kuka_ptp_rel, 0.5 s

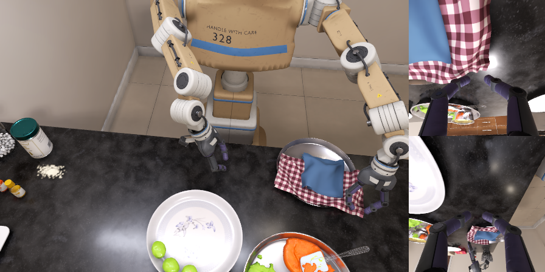R joints 105 -11 -128 27 -49 57 -21, 553 -16 90, 4 44 -90, -99 11 1, 21, tips 0 -19 146, 0 18 147. L joints 97 17 -128 18 -56 37 8, 634 396 39, 37 -8 -93, 19 98 -1, 25, tips 0 22 146, 0 -20 146. Torso joints 486. Camera 1024 -19 867, -58 -7 -81, -11 99 0

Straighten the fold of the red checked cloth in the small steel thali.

L: PTP_REL {A1 -0.36, A2 -1.39, A3 -5.12, A4 -0.53, A5 3.26, A6 3.27, A7 5.60}
L: GRIP(25.8)
